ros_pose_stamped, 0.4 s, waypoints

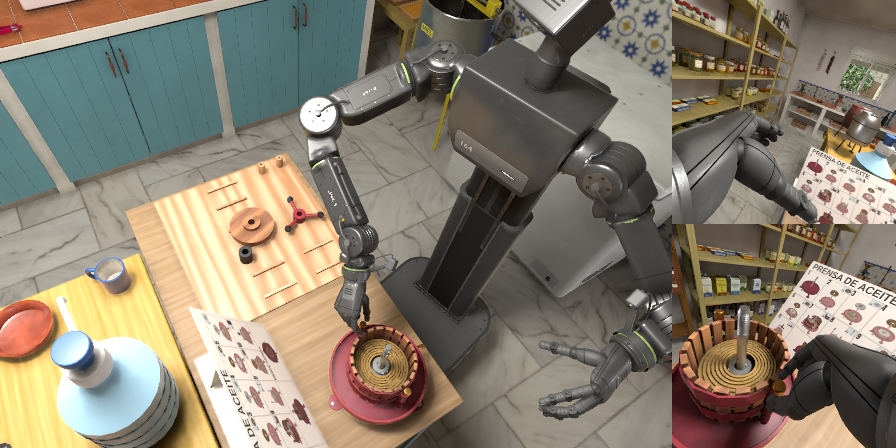R 519 30 967, -10 40 -91, 96 28 2, 13, tips 12 22 105, 12 57 106, 6 37 58, -9 35 51, -18 33 46. L 486 345 1277, 49 -73 -49, -86 -49 -12, 81, tips 13 10 103, 18 -89 104, 3 -89 105, -11 -90 102, -24 -88 86. Base. Camera 907 260 1960, -44 -39 -81, -73 68 6
right_pose: {position: {x: 0.5187, y: 0.0304, z: 0.9667}, orientation: {x: -0.585, y: -0.783, z: -0.134, w: 0.166}}
right_gripper: {position: 0.0131}
right_thumb: {thumb_x: 0.0124, thumb_y: 0.0216, thumb_z: 0.1045}
right_index: {index_x: 0.0124, index_y: 0.0573, index_z: 0.1058}
right_middle: {middle_x: 0.0059, middle_y: 0.0372, middle_z: 0.0576}
right_ring: {ring_x: -0.0086, ring_y: 0.0347, ring_z: 0.0512}
right_little: {little_x: -0.0183, little_y: 0.0333, little_z: 0.0462}
left_pose: {position: {x: 0.4859, y: 0.3453, z: 1.2769}, orientation: {x: 0.730, y: -0.458, z: 0.463, w: 0.208}}
left_gripper: {position: 0.0806}
left_thumb: {thumb_x: 0.0126, thumb_y: 0.0103, thumb_z: 0.1033}
left_index: {index_x: 0.0177, index_y: -0.0890, index_z: 0.1043}
left_middle: {middle_x: 0.0033, middle_y: -0.0895, middle_z: 0.1053}
left_ring: {ring_x: -0.0106, ring_y: -0.0901, ring_z: 0.1021}
left_little: {little_x: -0.0236, little_y: -0.0879, little_z: 0.0857}
base: {forward: 0.0000, left: 0.0000, turn_left: 0.000}

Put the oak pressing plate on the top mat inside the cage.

right_pose: {position: {x: 0.5164, y: 0.0022, z: 0.9912}, orientation: {x: -0.614, y: -0.759, z: -0.145, w: 0.162}}
right_gripper: {position: 0.0394}
right_thumb: {thumb_x: 0.0124, thumb_y: 0.0025, thumb_z: 0.1046}
right_index: {index_x: 0.0125, index_y: 0.0766, index_z: 0.1053}
right_middle: {middle_x: 0.0049, middle_y: 0.0362, middle_z: 0.0606}
right_ring: {ring_x: -0.0086, ring_y: 0.0338, ring_z: 0.0546}
right_little: {little_x: -0.0181, little_y: 0.0331, little_z: 0.0492}
left_pose: {position: {x: 0.4861, y: 0.3454, z: 1.2768}, orientation: {x: 0.730, y: -0.458, z: 0.463, w: 0.207}}
base: {forward: -0.0001, left: -0.0002, turn_left: 0.000}
